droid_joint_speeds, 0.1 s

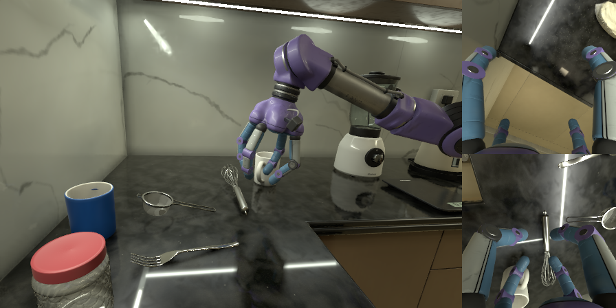R joints 20 30 93 74 -124 80, 617 -450 891, 22 0 -97, 80 -57 18, 64, tips 0 -42 179, 42 0 179, 0 42 179, -42 0 179. L joints 55 0 61 111 158 -159, 736 258 1012, 0 0 -100, 0 -100 0, 195, tips 0 110 179, 110 0 179, 0 -110 179, -110 0 179. Camera 654 102 1083, 7 -96 -27, -100 -8 5

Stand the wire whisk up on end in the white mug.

[0.59, -0.52, -0.78, -0.80, -0.41, -0.33, 0.67, 0.000, 0.000, 0.000, 0.000, 0.000, 0.000, 0.000, 0.000, 0.000, 0.000, 0.000, 0.000, 0.00, 0.00, 0.01, -0.01, 0.01, -0.01, 0.00, 0.000, 0.000, 0.000, 0.000, 0.000, 0.000, 0.000, 0.000, 0.000, 0.000, 0.000, 0.000]
